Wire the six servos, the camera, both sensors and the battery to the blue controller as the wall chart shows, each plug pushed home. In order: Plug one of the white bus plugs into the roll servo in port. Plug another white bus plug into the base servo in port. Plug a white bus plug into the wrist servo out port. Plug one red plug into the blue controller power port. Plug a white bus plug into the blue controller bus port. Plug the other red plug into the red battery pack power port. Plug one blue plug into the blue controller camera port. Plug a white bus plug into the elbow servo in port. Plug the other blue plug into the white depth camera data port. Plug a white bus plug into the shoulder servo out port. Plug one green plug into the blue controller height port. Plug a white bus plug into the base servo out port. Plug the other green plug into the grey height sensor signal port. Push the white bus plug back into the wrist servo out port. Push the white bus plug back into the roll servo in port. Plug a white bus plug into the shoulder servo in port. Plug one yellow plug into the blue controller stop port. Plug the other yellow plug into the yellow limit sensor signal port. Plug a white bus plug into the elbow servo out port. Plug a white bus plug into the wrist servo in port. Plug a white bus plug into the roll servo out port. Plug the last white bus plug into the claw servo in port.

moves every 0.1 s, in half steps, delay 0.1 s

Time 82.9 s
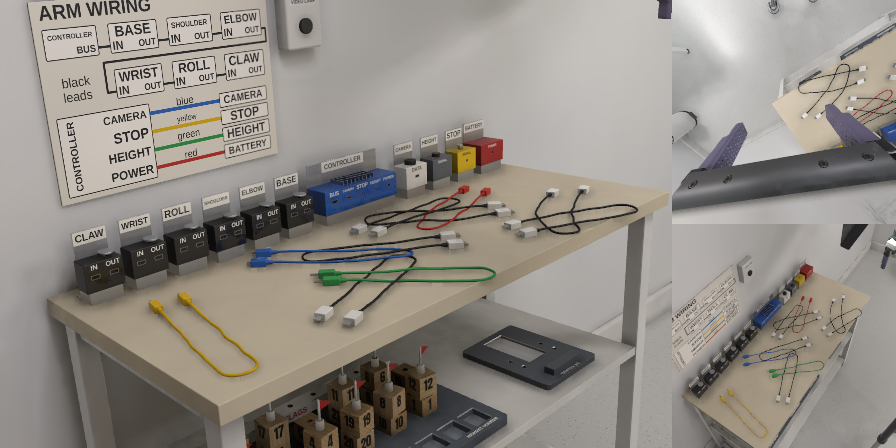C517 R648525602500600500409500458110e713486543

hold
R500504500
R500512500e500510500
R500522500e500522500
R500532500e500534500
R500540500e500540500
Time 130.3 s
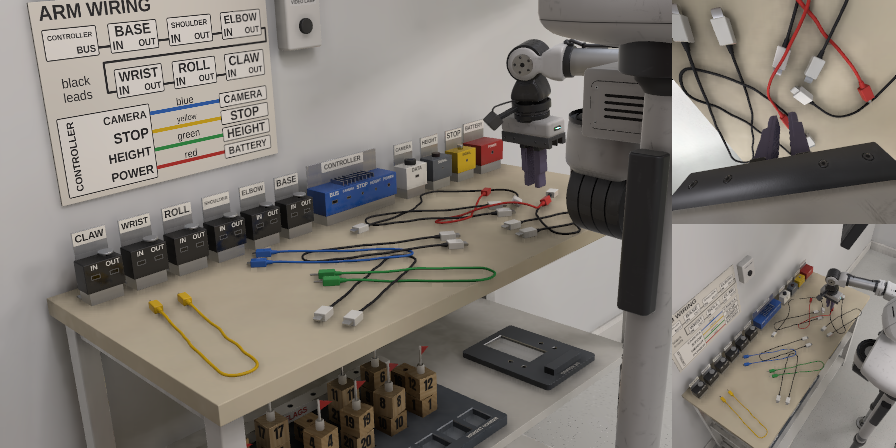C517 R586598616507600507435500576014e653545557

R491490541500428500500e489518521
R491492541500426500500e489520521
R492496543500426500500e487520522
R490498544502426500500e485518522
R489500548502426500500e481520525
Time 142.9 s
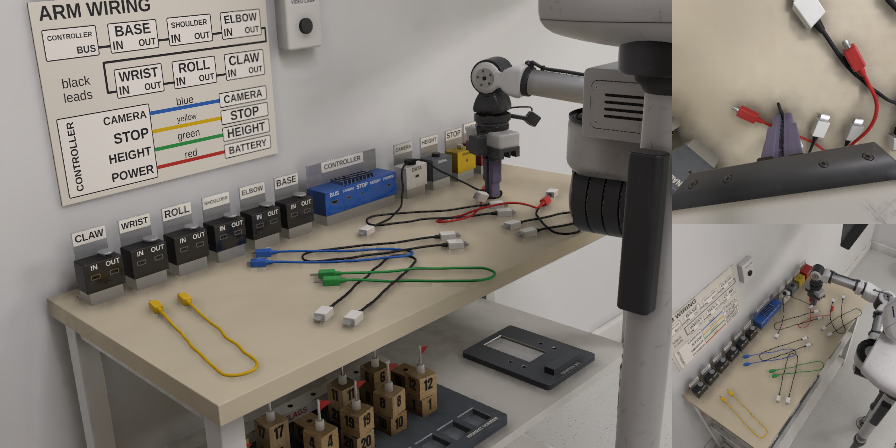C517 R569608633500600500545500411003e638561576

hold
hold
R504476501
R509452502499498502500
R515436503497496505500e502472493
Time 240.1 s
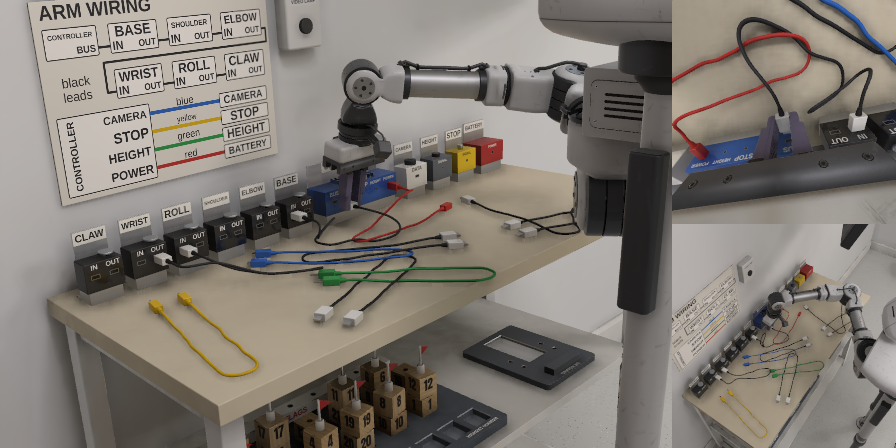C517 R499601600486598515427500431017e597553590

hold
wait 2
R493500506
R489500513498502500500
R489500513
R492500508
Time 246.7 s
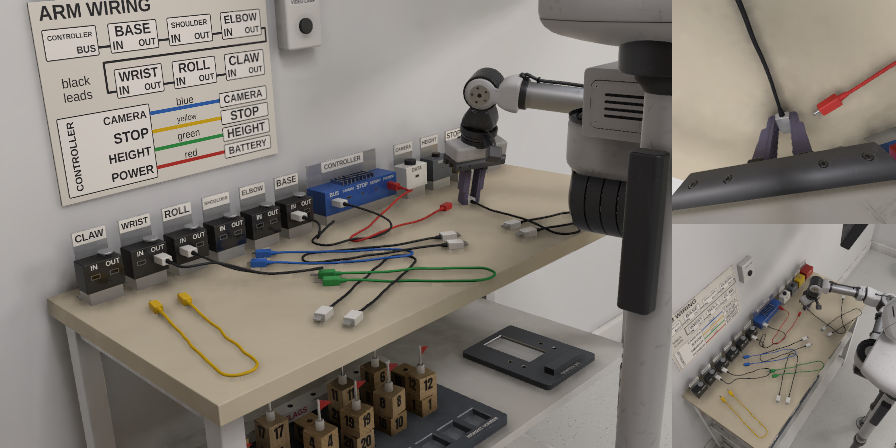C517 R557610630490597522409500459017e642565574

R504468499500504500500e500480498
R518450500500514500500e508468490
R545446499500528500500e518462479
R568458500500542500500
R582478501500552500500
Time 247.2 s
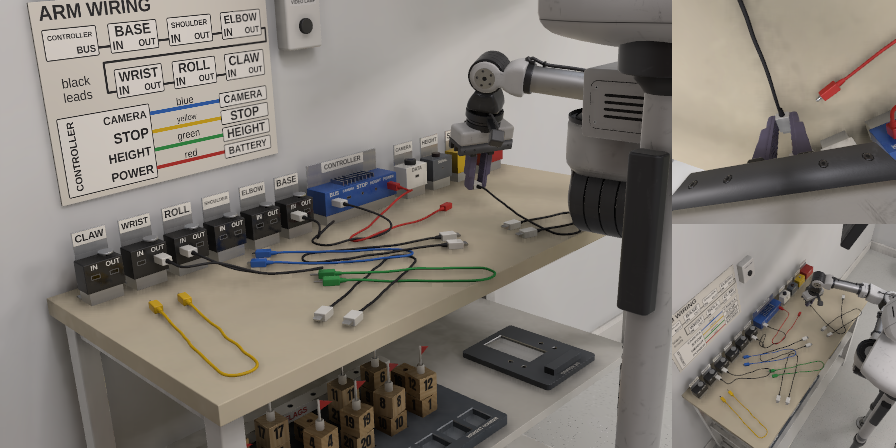C517 R562601630492597523405500469017e644559571

R589494501500556500500
R591500501500558500500e536488461
R590504499500558498500e530486464
R588510499500554498500e527494467
R576524500500546500500e524506472
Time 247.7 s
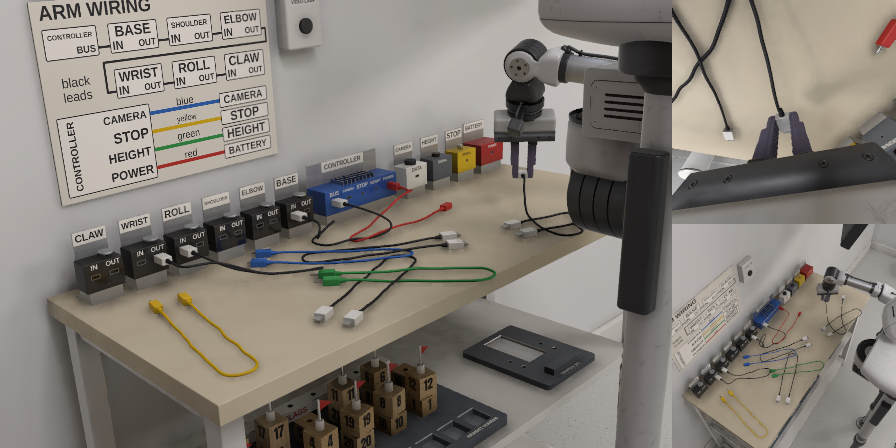C517 R586599630505597524402500521017e654555561

R556542501500536500500e518516481
R531548501500522500500e510518491
R513542501
R504526499
hold
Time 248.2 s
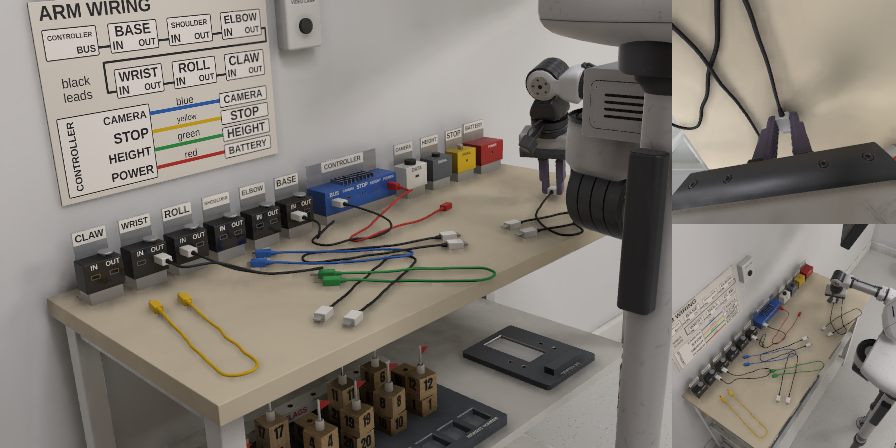C517 R599608631511597522412500548017e658559556

hold
R498500500
hold
hold
R500500500500500500510
R500500500500500500507
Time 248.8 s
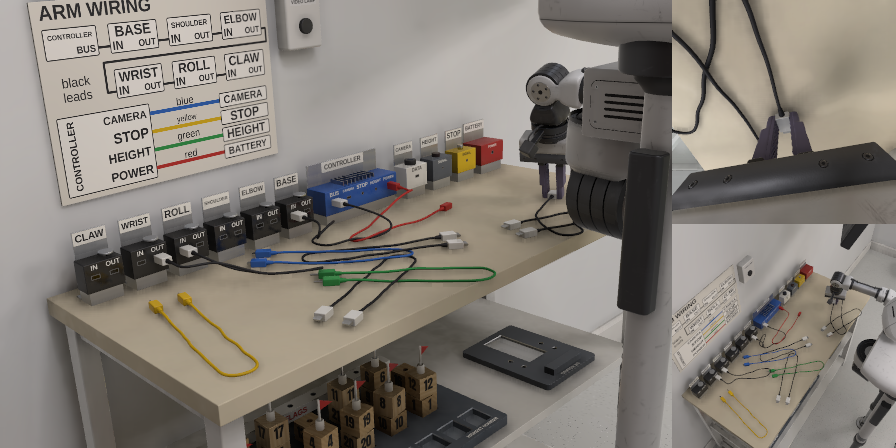C517 R599610631511597522412500547017e658560556

hold
hold
hold
hold
R500498500
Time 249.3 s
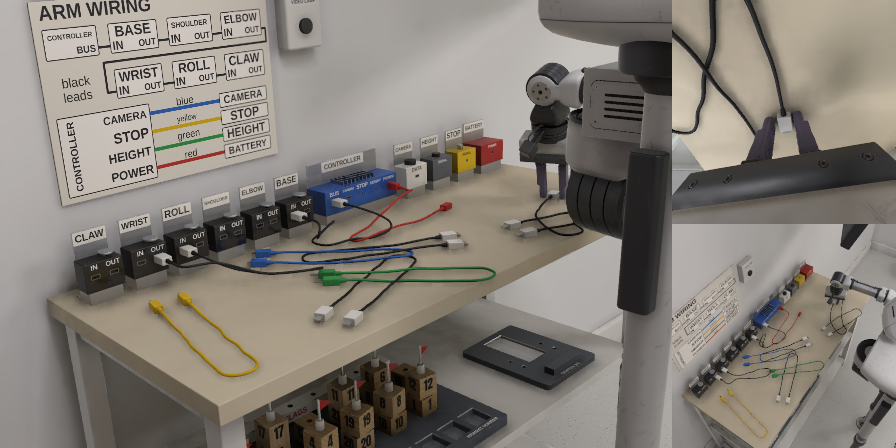C517 R599610631511597522412500547027e658560556

R500484500
R498470500
R491458498500502500500
R479454497
R451458493498504500500e473470525
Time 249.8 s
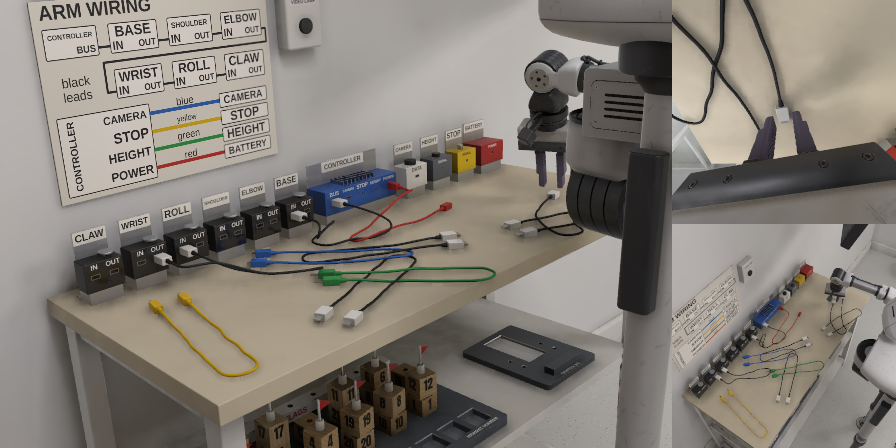C517 R597603630512597522412500548024e658557557

R423468490498506500500e458472541
R408480485498508500500e452478547
R403490482496508501500e444482550
R403494482496508501500e442486549
R402494485499508502500e439490548
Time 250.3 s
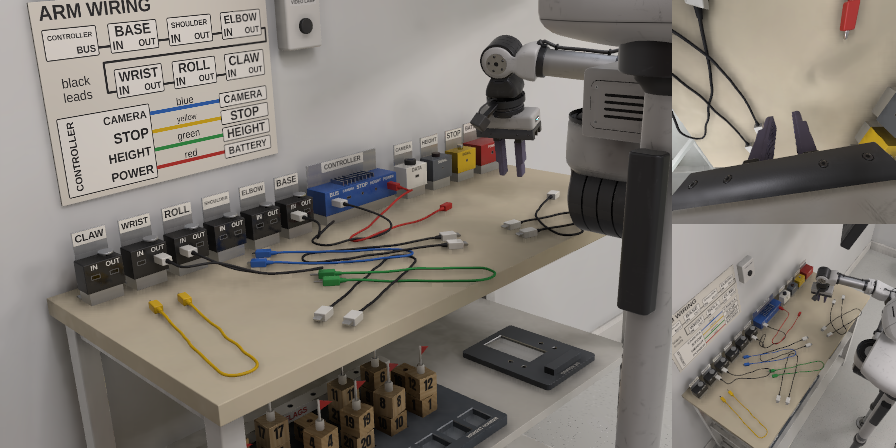C517 R575596626512597519416501554024e646551567

R404496484499508502500e439490544
R406498484499508502500e432492543
R412504484499506502500e435496538
R422514486499504502500e442502533
R451524491e464508521
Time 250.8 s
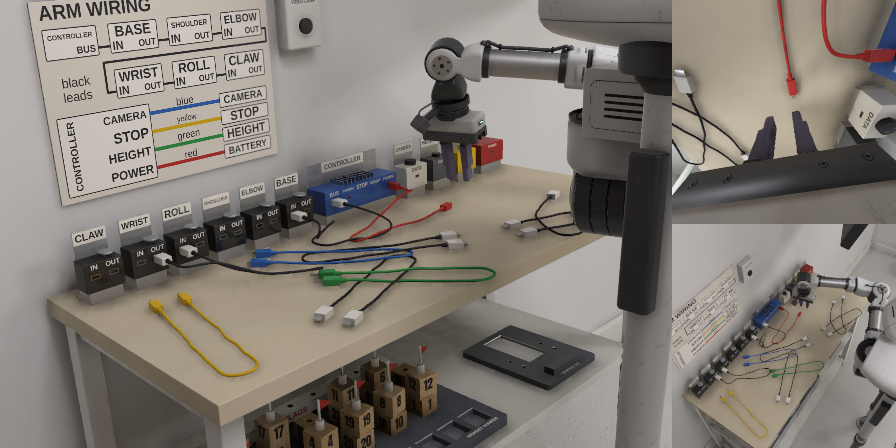C517 R550596622512598516419500559024e628548579

R477530497500502500500
R492518500
R498506499
hold
hold
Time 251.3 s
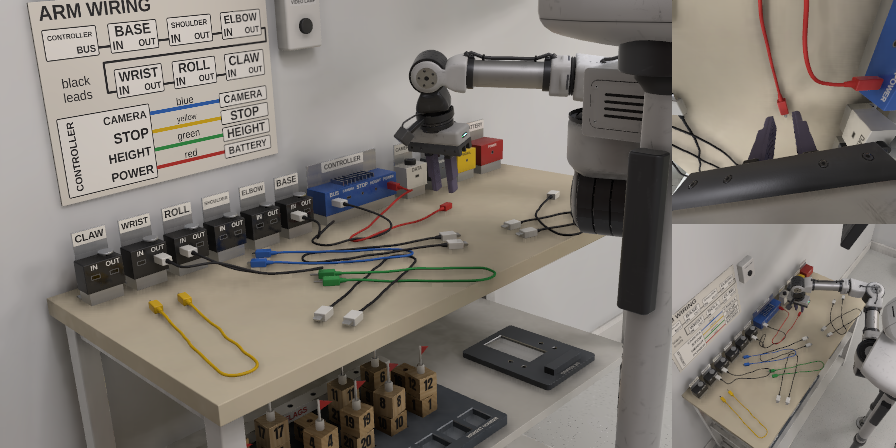C517 R545601621512598516420500560024e623550582

hold
R500522500497500503500
R500544500493500506500
R500548500
R500536498
R500518498
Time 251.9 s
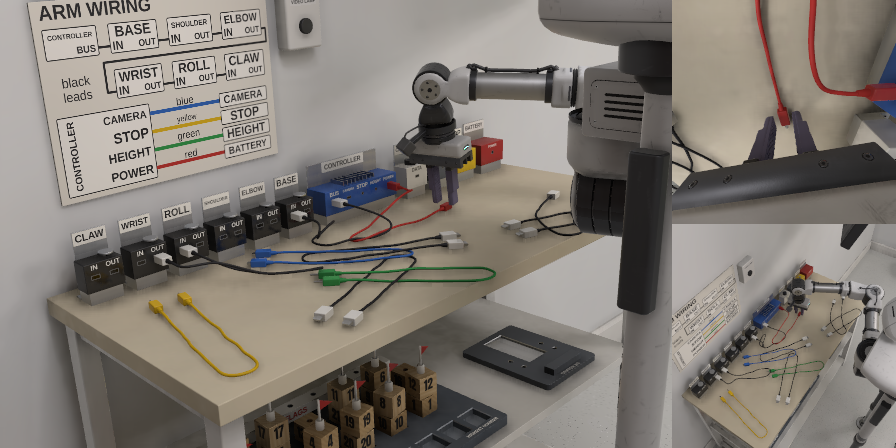C517 R545608621510599513420500560024e624555583

R500506500
hold
hold
R500502500500500500476
hold
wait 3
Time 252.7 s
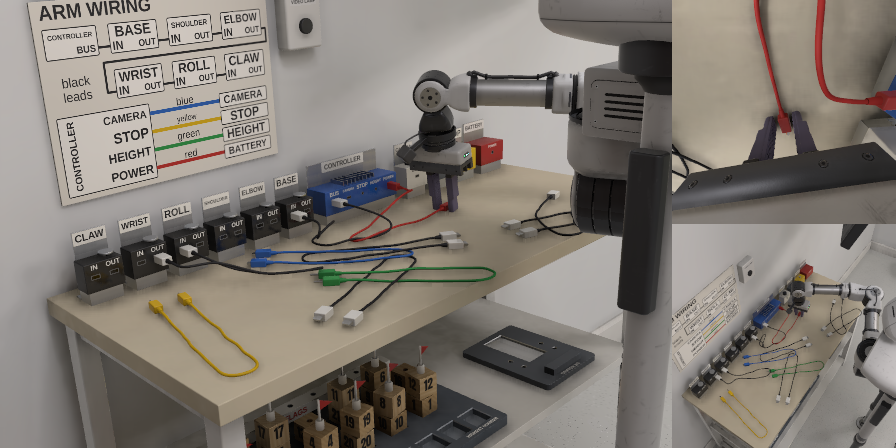C517 R545610620509599513420500560019e625557583

hold
R502488500e500488498
R502466500e499478496
R512446507498494500500e506470490
R531436519498486500500
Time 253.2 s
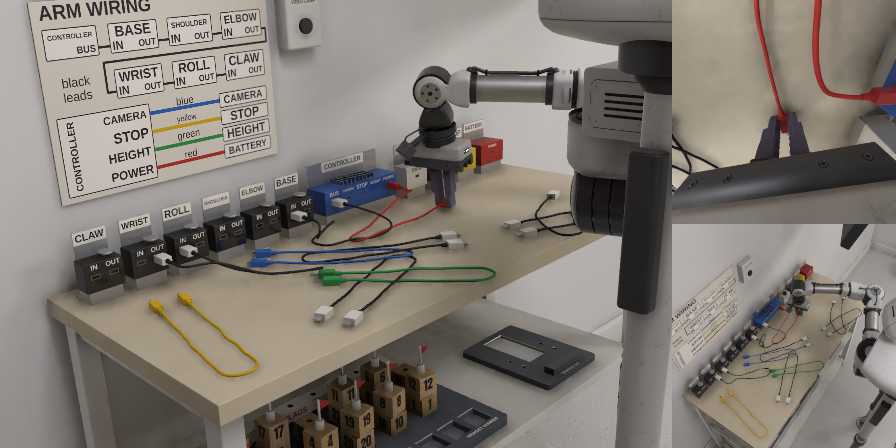C517 R545607620510599513420500560013e625554583

R553448532500478500500
R570474543500474500500
R578496549498472500500
R580502551500470500500e543512475
R580504549500470500500e538508477
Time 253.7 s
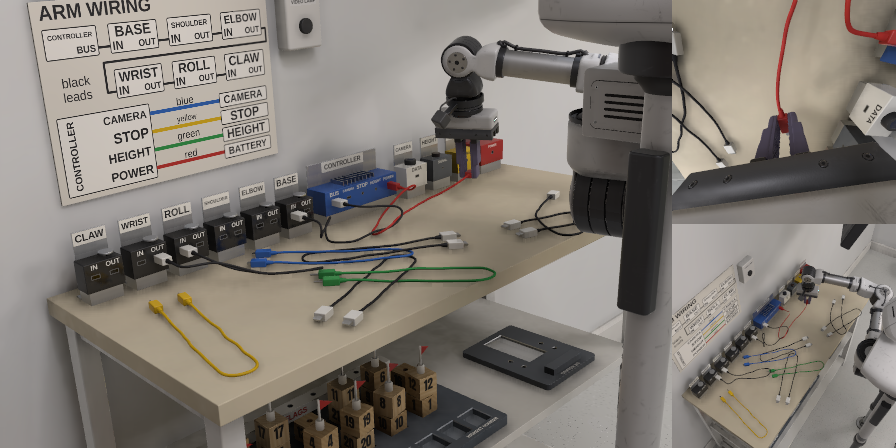C517 R560597630506599513410500543013e633553577

R580504549500472500500e536512477
R572504544500478500500e527512483
R560502537500486500500e516508490
R539500526500492500500
R517502512502496500500
